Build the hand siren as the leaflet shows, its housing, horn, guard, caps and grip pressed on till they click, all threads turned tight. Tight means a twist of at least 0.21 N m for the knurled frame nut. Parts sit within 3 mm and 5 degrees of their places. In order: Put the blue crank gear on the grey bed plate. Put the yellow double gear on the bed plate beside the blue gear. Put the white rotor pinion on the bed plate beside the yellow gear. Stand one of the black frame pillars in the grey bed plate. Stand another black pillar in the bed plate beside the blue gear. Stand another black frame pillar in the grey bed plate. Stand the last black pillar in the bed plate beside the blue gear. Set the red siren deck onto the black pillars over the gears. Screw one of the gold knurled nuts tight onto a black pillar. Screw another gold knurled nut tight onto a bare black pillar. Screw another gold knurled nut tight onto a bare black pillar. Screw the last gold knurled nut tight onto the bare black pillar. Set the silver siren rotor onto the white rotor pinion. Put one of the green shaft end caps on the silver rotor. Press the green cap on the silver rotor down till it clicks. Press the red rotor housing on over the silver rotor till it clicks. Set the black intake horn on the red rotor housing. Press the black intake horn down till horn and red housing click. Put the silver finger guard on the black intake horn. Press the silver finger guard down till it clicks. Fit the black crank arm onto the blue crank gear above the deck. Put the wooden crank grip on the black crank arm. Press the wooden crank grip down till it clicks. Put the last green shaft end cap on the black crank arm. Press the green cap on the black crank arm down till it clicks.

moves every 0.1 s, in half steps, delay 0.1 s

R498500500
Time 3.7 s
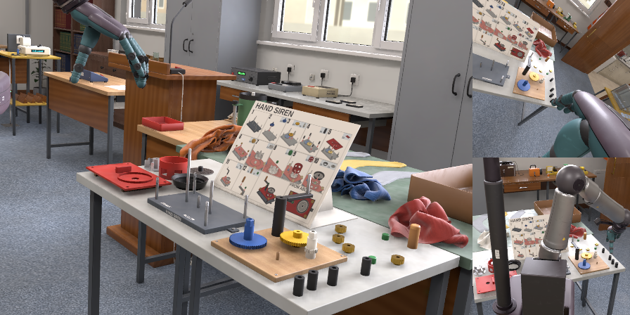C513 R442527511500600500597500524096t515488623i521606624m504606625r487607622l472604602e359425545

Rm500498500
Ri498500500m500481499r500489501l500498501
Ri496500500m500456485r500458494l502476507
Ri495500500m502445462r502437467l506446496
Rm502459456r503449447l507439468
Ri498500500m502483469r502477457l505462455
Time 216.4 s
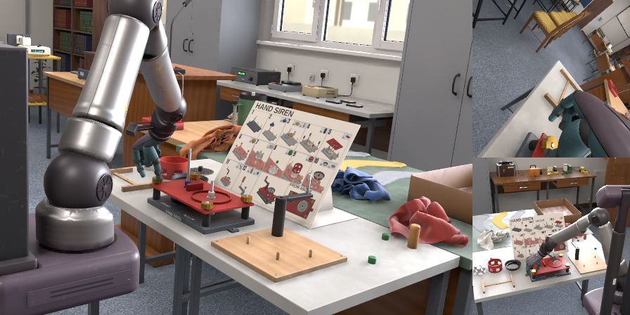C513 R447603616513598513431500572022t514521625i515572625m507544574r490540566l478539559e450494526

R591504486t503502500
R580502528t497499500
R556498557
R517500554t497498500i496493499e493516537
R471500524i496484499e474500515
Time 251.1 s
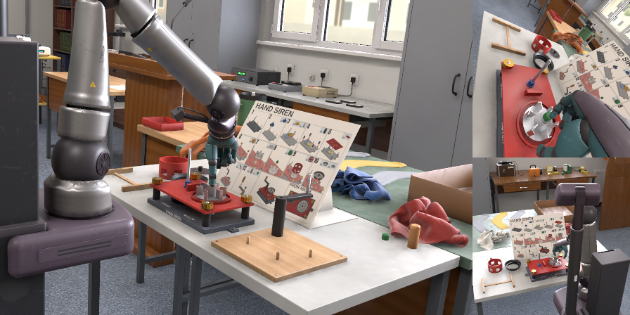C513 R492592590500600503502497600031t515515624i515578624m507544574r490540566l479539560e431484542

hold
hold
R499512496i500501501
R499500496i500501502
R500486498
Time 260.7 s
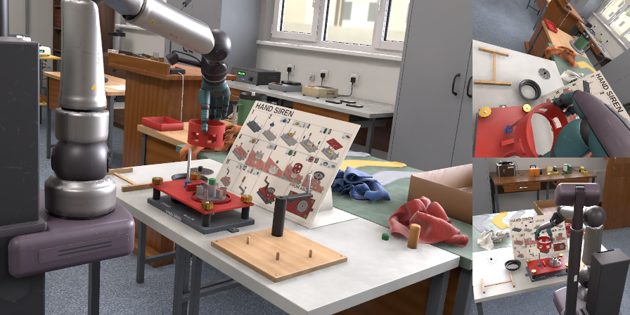C513 R486564610500600500502500600089t515495625i521600625m504600625r487595622l472606601e425483528

R528552420
R518562447
R510558470t498530501i499482502r501496500l500499500
R504548487
R503528494
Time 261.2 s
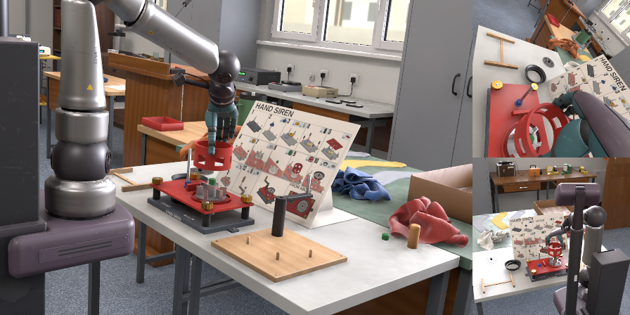C513 R490576598500600500502500600089t514495624i521599625m504600625r487595622l472605602e425483532

Rr501495500l500501499
R500502498
hold
Rt501530501
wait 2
R498498498
hold
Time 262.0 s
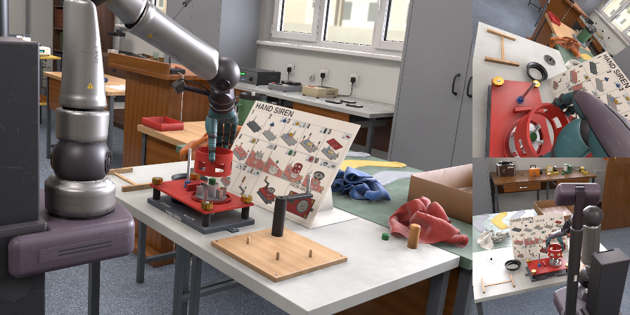C513 R490578598500600500502500600089t514495624i521599625m504600625r487595621l472605601e425484534

R498500498
hold
hold
hold
R500512498e496502519
R500528498502500498500e496502533
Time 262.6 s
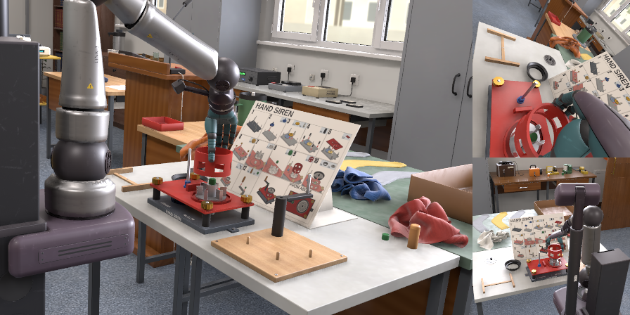C513 R490578598500600500502500600089t514495624i521599625m504600625r487595621l472605601e425484535

R500540498
R500542498501500496500t501529501i498481502
R501544494504500498500
R499544492510500499500
R499540492512500500500
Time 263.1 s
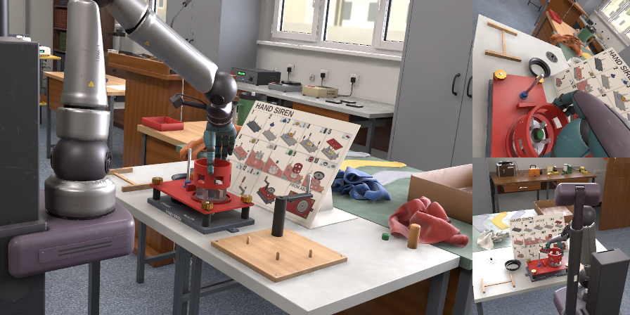C513 R490588598502600502502498600089t515495624i521599625m504600625r487595621l472605601e426485544

R499532492514502498500
R499522494510500499500
R499514494
R499508494
R501502494
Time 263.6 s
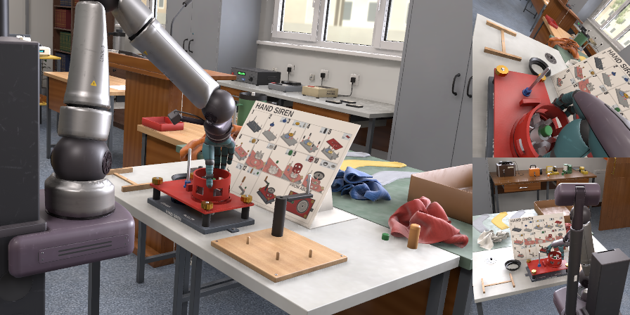C513 R490593597502600509502491600089t515495624i521599625m504600625r487595621l472605601e428486549

R501500492
hold
R499502496496502501500
R498504502492502501500
R499506506488500500500
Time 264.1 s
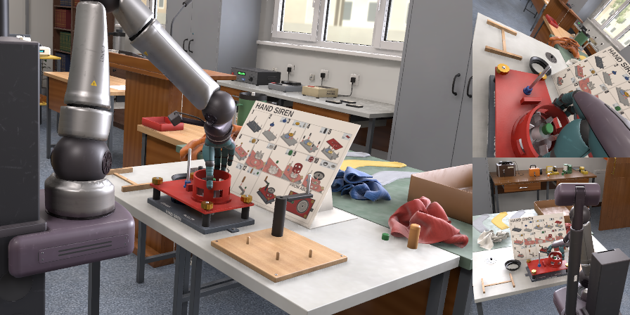C513 R490594597502600507503493600089t515495624i521599625m504600625r487595621l472605601e428486549

R499506508486500500500
R501502506
R500500502
hold
hold
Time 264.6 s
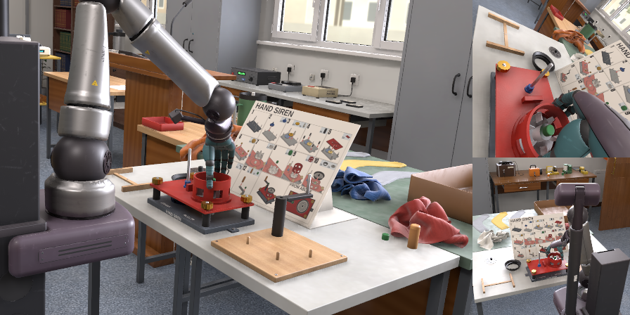C513 R490595598502600500503500600089t515495624i521599625m504600625r487595621l472605601e428486551

R500502498t501545498i499473502m501485500r501492501l500500501
R500506498t502558493i499466500m501481499r501490501l500499501
R500510498t503559492i499465500
R498514498t503559491m501481499l500498501
R498520498i498465500
R498524498498500500500
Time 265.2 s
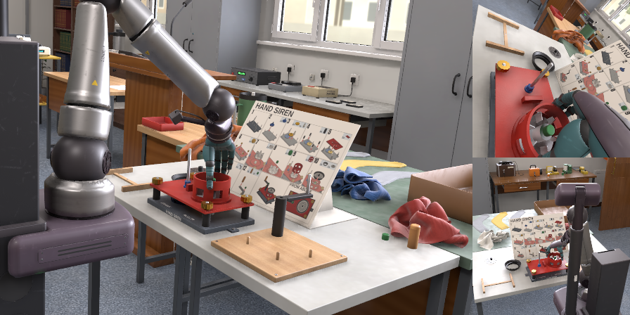C513 R490595598502600501503499600088t515496624i521599625m504599625r487594622l472604602e428487552

R498524496t504562490i499466500m500482499r501492500l500501500
hold
R498522498
R498522498m501482500l501497501
hold
Rt502547496i499474501m501487500r501494500l500499501
R498512498t500516502i500491502m500495501r500498500
R498502498t500499500i500501500m500501500r500501500l499503498
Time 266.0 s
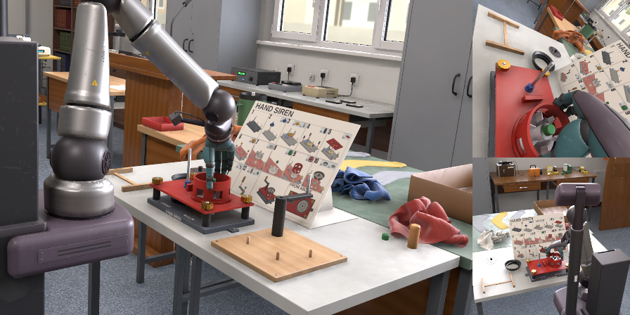C513 R491596598502600501503499600088t515496624i521599625m504600625r487594621l472603603e428487553

R498500498t500497500i500503500m500503500r500503500l500505497
Rt500496500i500504500m500505500r500505500l500507495
Rt501488496i500515493m500516494r501521495l499515488
R500496498t500480490i500519489m500516493r501520494l500510491
R500480502t497485491i500514491r501516494l500506495
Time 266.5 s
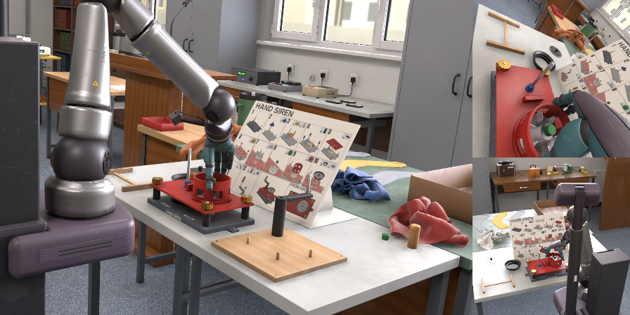C513 R490596598502600500503500600096t515485622i521611622m503611622r487609619l471614595e428487552

R501462508500498500500t497494496i500504497l501500500e487494479
R505450528502496500500i500498501m501501499l500499501
R509450553504490499500
R515460583506484497500t503501499
R517472603508476497500
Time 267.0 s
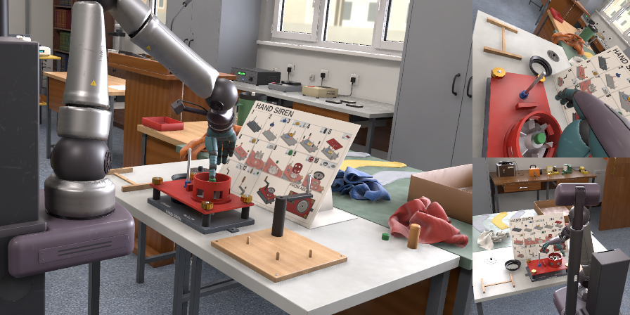C513 R491587604502600501499499600096t513475616i521618616m504619618r488619615l472616594e427487552

R518480613509474495500
R515484617509472495500e521534584
R503488619509472495500e518534576
R491492620509470493500e513534569
R472498616511472493500e507530556
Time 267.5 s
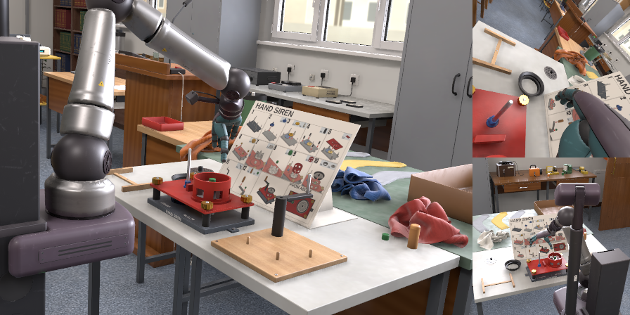C513 R494584630505600507479494598096t516476616i521618617m504619618r488619615l472615594e431493569

R456502610511472493500e500526546
R438510603509472493500e493522537
R427518594509472491500e488522534
R424534584509474493500e486524536
R425552576507478493500
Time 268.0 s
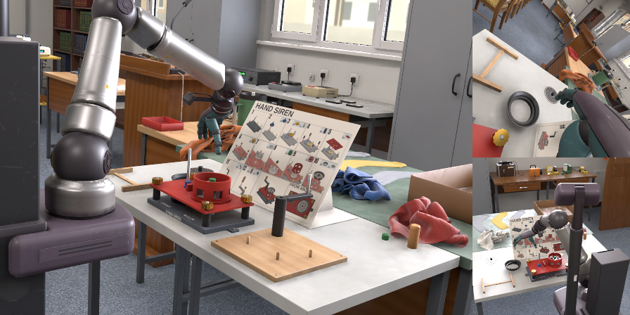C513 R483586654508599515458490590096t516476616i521618617m504619618r488619615l472615594e429499578

R437572562505486495500
R449586547
R469588528502498500500
R482582514e507536541
R493566507
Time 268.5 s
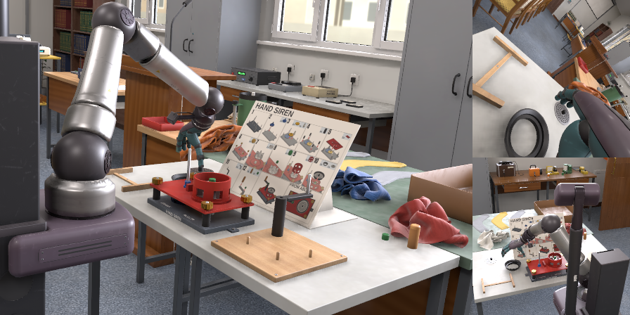C513 R472602666509598518450489586096t516476616i521618617m504619618r488619615l472615594e429506587

R494550501
R498528498
hold
R500502498
hold
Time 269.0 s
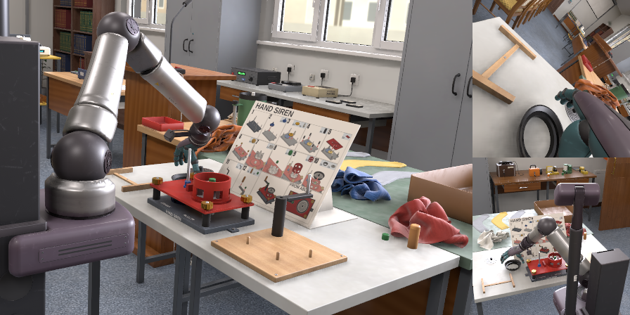C513 R471611667509598519450488586096t516476616i521618617m504619618r488619615l472615594e430509590

hold
R502512498t500504503i500496503m500495503r500493504l500495504
R501526496
R501534496i500495503m500495503r500494504l500495504
R499530496t500502501i500494503m500496503r500495503l500495503
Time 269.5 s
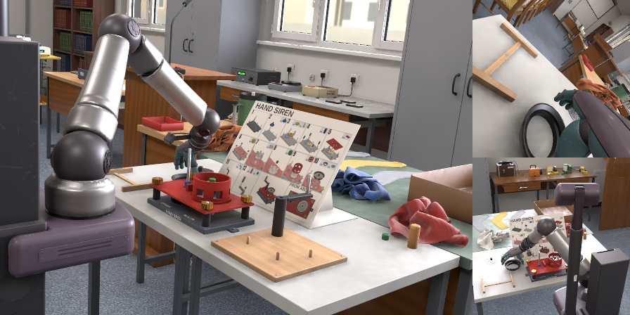C513 R471615667509598519450488586096t515480618i521614619m504614621r488613619l472611598e431510592

R500520498t500502501i500495503m500496503r500494503l500495503
R500512498i500496503m500495503r500494502l500495503
R500504498t500502502i500496503m500495503r500494501l500496503
Rt500504503i500493503m500495502r500495500
Rt500501501i500498501m500495501r500498500
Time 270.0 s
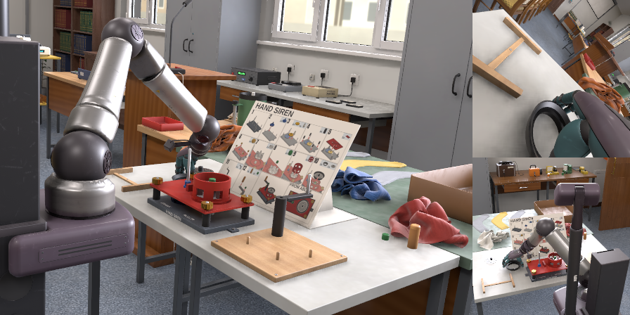C513 R471617667509598519450488586096t515479619i521609623m504607625r488605621l472604603e432512593

Rt500502500m500494500r500500501
Rt500509503i500496501m499500500r500498501l500497502
Rt499514505i500492503m500499501
Rt499518506i500489504m500497501r500499500
Rt500519506m500494501r500498501
Ri499488504r501497501
